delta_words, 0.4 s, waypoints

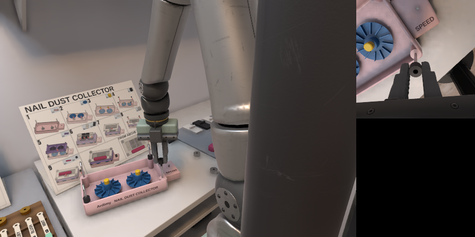R -70 378 594, 0 100 -1, 100 0 -8, 17. Base. Camera 492, -2 39 92, 100 5 0

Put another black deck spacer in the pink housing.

R down 3 tipaway 0 close 17 B500500500
